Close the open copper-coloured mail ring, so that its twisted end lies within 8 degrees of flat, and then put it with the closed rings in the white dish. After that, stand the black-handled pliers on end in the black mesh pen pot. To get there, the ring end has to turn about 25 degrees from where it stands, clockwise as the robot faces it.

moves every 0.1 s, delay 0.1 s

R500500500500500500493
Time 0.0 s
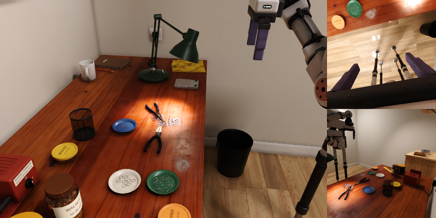C531 R558553411499600500515500599110e603533481

R494504503500498500500
R484510507500495500481
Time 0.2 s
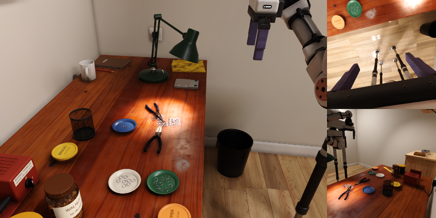C531 R558553411499600500515500599110e603533481

R472517513500491500500
R463523517500487500470e486515504
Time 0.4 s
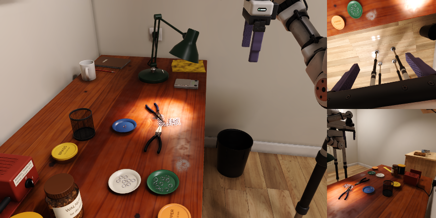C531 R555556413499600500511500599104e601535481

R458527520500485500500e489513503
R456528521500485500488e494506501
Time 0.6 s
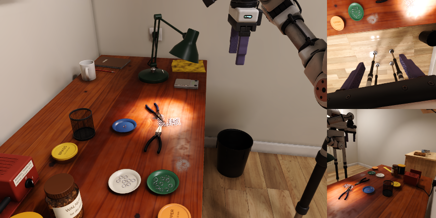C531 R547561417500600500501500600080e597538482

R455529521500485500500e491507501
R456529521500484501491e485512501
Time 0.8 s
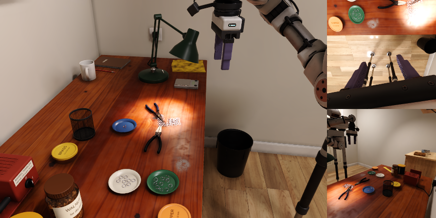C531 R538566421500600500491500600070e596540483

R456529520500484501500e481516501
R456529520500484501490e484509498
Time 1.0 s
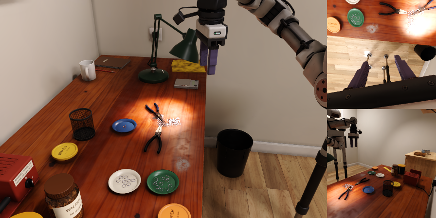C531 R529572425500600500480500598061e593542483

R456530521500484501500e483509497
R457530521500484501491e481514498
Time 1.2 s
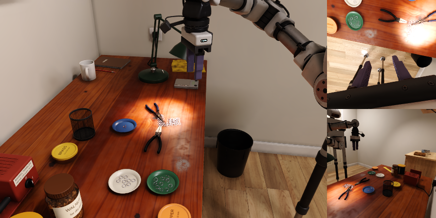C531 R520578429500600500469501595051e589545483

R456531521500484501500e476519497
R456531520500484501491
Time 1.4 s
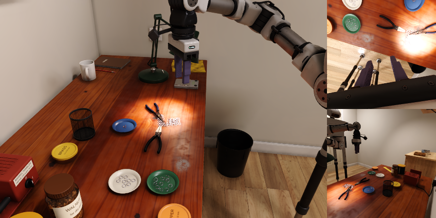C531 R512584433500600499459501591042e586547482

R457531520500484501500
R457531520501483501492
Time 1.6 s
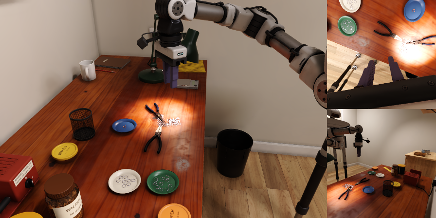C531 R503590437500600499449501586033e580551481

R457531520501483501500e473519490
R456531520500484501491e473517488
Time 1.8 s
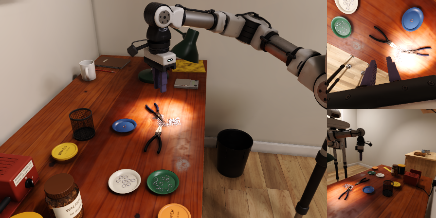C531 R494596441500600500440500580025e575556480

R457531521500484501500e475515487
R457531521500484501493e472515484
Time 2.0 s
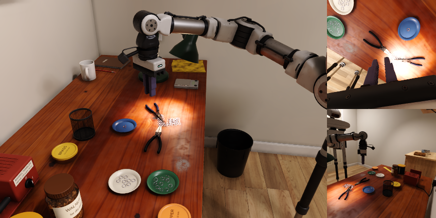C531 R486602444501600499431501573016e570560477

R457531520500483501500e470516481
R456531520500483501493e471516478
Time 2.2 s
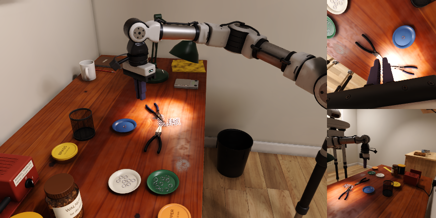C531 R477608448501600499424501565007e565563474

R458532520501484501500e470516475
R459534519501486501500e469517471
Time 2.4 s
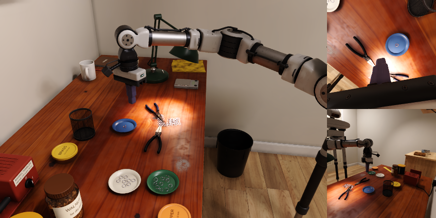C531 R469615452501600499417501555000e558566470

R466534515500489501500e472515472
R476532511500494501500e482516479
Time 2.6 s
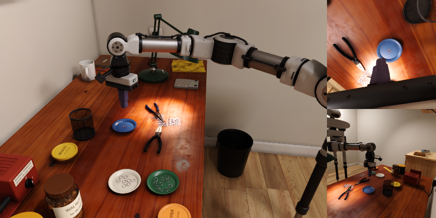C531 R461621456501600500412501547000e552569464

R487522507e489511488
R495510503
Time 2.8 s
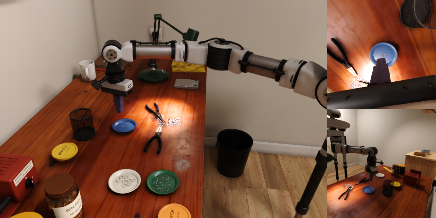C531 R457628458501600499410501544000e548572459

hold
R500500500
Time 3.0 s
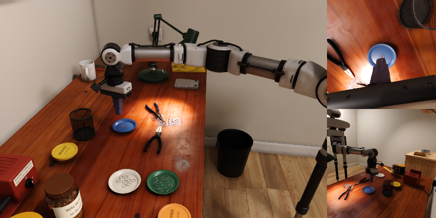C531 R456629458500600500410501544000e546574457

hold
R500502500
R502510503
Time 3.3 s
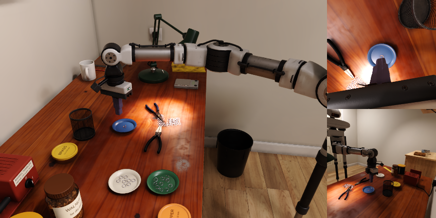C531 R456629458500600500410500544000e547574458

R505522507498500500500
R508536510497500500500
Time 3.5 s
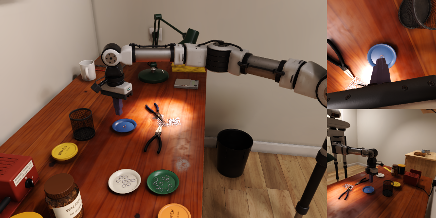C531 R457630458500600500410500544000e547575458

R508541510497500501500
R505535505
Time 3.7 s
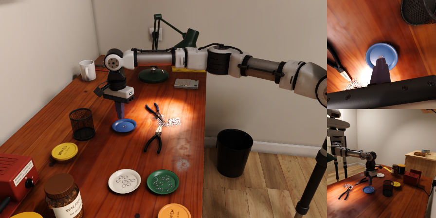C531 R458637461500600498410501544000e548578460

R502524502
R500516500
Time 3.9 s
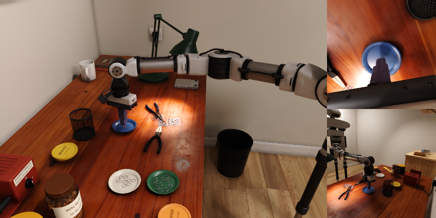C531 R459645462499600496410501544000e550583461

R500515500e499504499
R500518500
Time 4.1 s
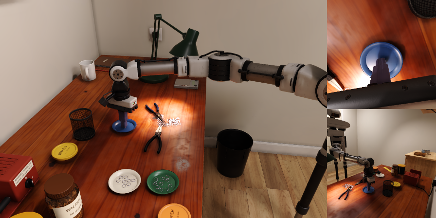C531 R459646462499600497410500544000e550584461

R501518500
R501519500
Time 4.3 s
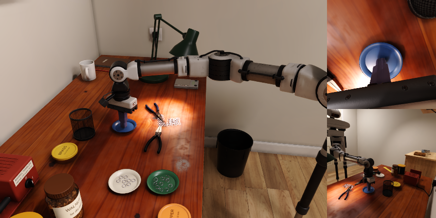C531 R459647462498600497410500544000e550584461

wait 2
R501510500
R501503500500500498500
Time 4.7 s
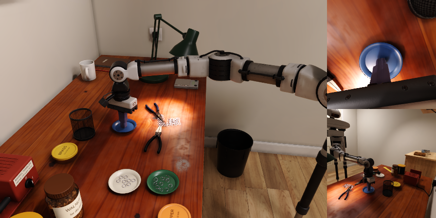C531 R459647462498600497410500544000e550584461

R501498500501500497500
R501495500502500497521
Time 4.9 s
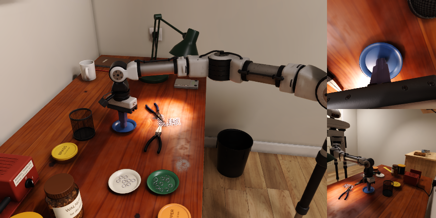C531 R459647462499600497410501544000e550584461

hold
R500497500501500500500
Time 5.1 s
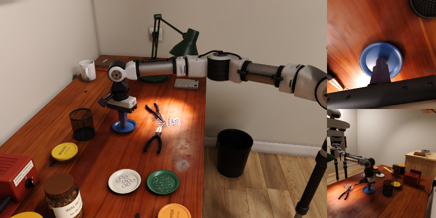C531 R459646462501600498410502544000e549583460

hold
hold
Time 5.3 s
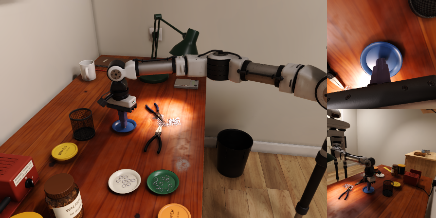C531 R459646462502600499410502544000e549583460

hold
hold
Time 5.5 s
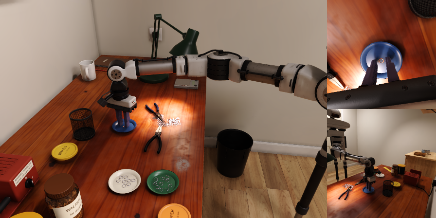C531 R459645462501600499410502544021e549583460

hold
R500505499
R500510499
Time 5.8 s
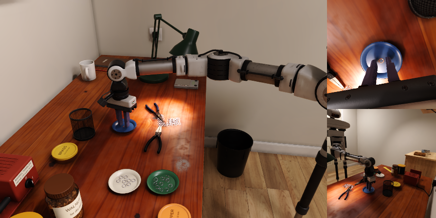C531 R459645462501600499410502544021e549582460

R500514499
R500512500
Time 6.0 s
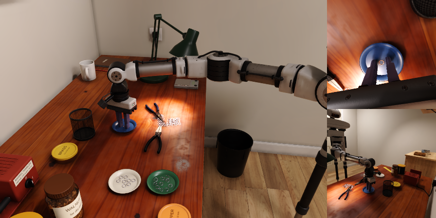C531 R459647462501600499410501544021e549583460

R501513500500500499494
hold
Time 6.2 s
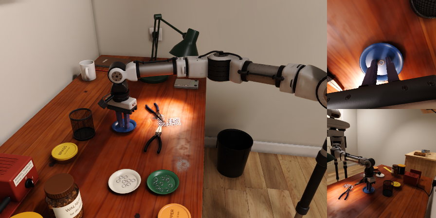C531 R459647462500600500410500544020e549584460

hold
hold
R501513500
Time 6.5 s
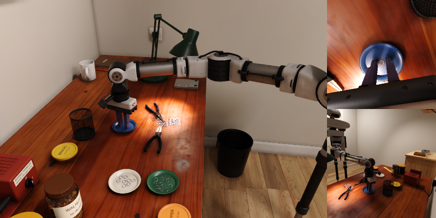C531 R459647462500600500410500544021e549584460

R502513499499500498495
hold
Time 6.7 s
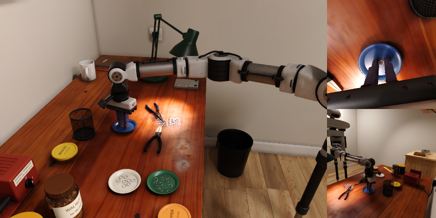C531 R459647462500600500410500544015e549584460

R502513499499500498496
hold
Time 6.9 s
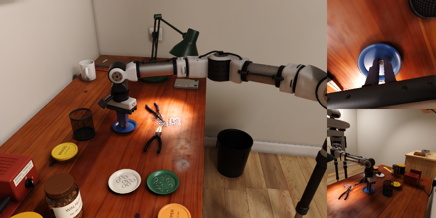C531 R459647462499600500410499544012e549584460

R502513499499500497496
hold
hold
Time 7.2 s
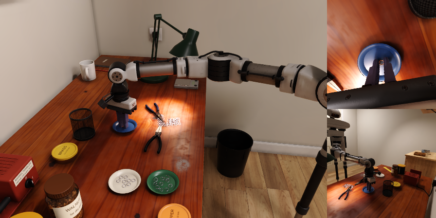C531 R459647462500600500410500544012e549584460

R502500499
R502486498e502489501
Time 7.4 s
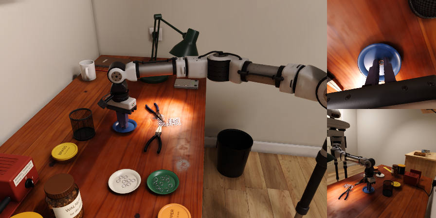C531 R459647462500600500410500544012e549584460

R502468492e501480503
R502455484
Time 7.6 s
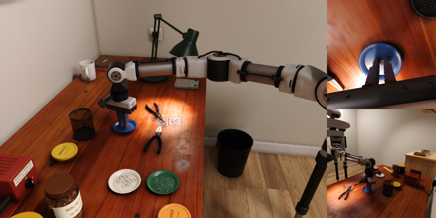C531 R459646462502600499410502544012e549583460

R503465467
R503483453500500500500
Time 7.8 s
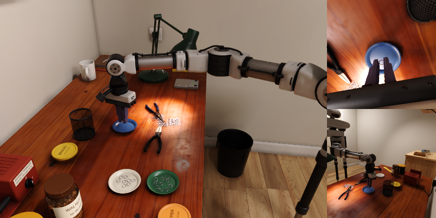C531 R460637459502600499410502544012e549578461

R505495444e499497499
R505498443e496498495
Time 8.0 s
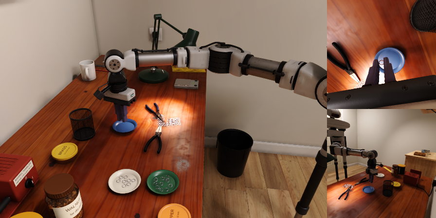C531 R460633450502600500410502544012e549576461

R505500443e493499492
R505501442e490501488
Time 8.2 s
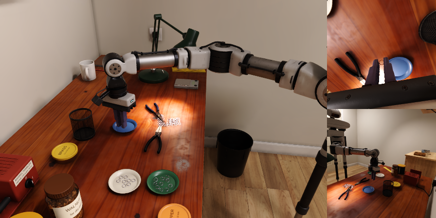C531 R462632439501600500410501544012e549576460

R505501442e489500487
R505500443
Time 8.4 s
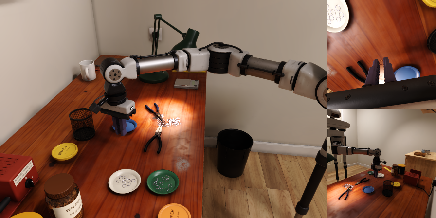C531 R463632427502600500410502544012e547576458

R505500443
R505500443
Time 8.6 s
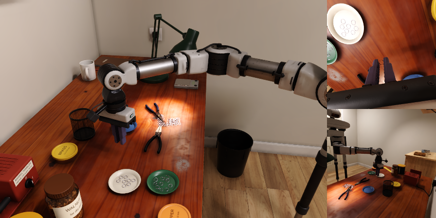C531 R464632416501600499410502544012e544576455

R505501443e485499477
R505504446e486499476
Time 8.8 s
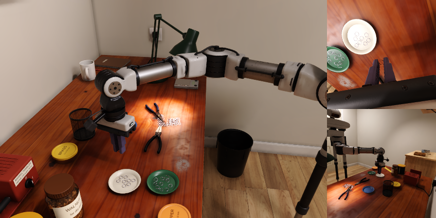C531 R465632404502600499410502544012e542577451

R503513461
R502521479500500500500
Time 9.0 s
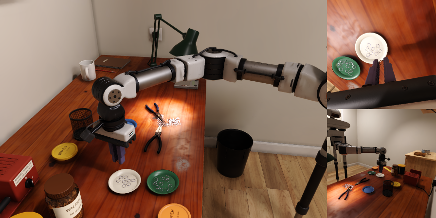C531 R466633393502600499410502544012e539576446

R501517493
R500507498
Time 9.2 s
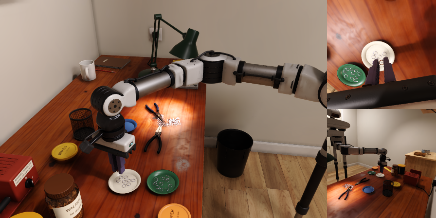C531 R467637388502600499410502544012e538578443

hold
hold
